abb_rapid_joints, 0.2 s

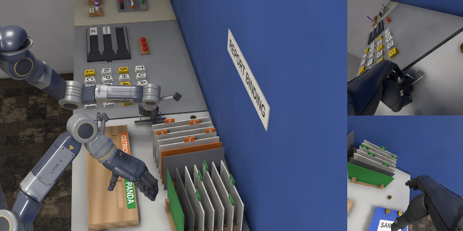R joints 43 72 -57 101 49 -97 39, 539 -202 1140, 0 0 -100, 100 0 0, 96, tips 15 -12 123, 21 106 124, 4 106 125, -13 107 122, -28 104 102. L joints 48 43 -54 63 -3 -100 100, 483 479 864, 0 0 -100, 28 -96 0, 7, tips 18 -31 106, 18 -62 108, 6 -44 64, -10 -41 57, -22 -41 52. Torso joints 655. Base. Camera 779 -1235 2135, -10 81 -58, 99 12 0
T_ROB_R: MoveAbsJ [42.8,72.3,-57.0,101.2,49.0,-97.3,38.6], vmax, fine, tool0;
T_ROB_R: g_MoveTo 96.0;
T_ROB_R: Set_thumb [14.9,-12.0,123.1];
T_ROB_R: Set_index [21.1,105.6,124.2];
T_ROB_R: Set_middle [3.9,106.3,125.3];
T_ROB_R: Set_ring [-12.6,106.7,121.6];
T_ROB_R: Set_little [-28.2,104.4,102.2];
T_ROB_L: MoveAbsJ [48.2,42.8,-53.7,63.4,-3.1,-99.8,100.1], vmax, fine, tool0;
T_ROB_L: g_MoveTo 6.8;
T_ROB_L: Set_thumb [17.7,-31.2,106.2];
T_ROB_L: Set_index [18.0,-62.0,107.7];
T_ROB_L: Set_middle [6.5,-43.9,64.3];
T_ROB_L: Set_ring [-9.8,-40.9,57.3];
T_ROB_L: Set_little [-21.7,-41.0,51.7];
Set_torso [654.9];
Set_base [0.0,0.0,0.0];

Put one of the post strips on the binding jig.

T_ROB_L: MoveAbsJ [48.4,43.4,-53.3,64.6,-3.0,-101.3,99.3], vmax, fine, tool0;
T_ROB_L: g_MoveTo 0.0;
T_ROB_L: Set_thumb [17.7,-34.4,104.6];
T_ROB_L: Set_index [19.0,-57.1,105.7];
T_ROB_L: Set_middle [6.5,-44.4,63.2];
T_ROB_L: Set_ring [-9.8,-41.8,56.4];
T_ROB_L: Set_little [-21.5,-41.5,51.1];
